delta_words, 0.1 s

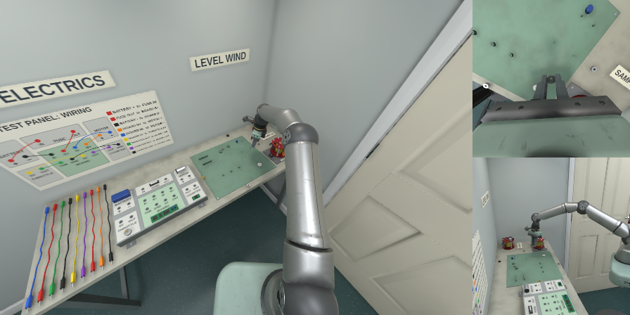R 106 614 717, -14 99 5, 32 0 95, 16. Head 2 45. Camera 719, 0 71 70, 100 0 0

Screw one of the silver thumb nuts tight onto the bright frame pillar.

R right 49 up 12 near 2 ccw 4 close 16
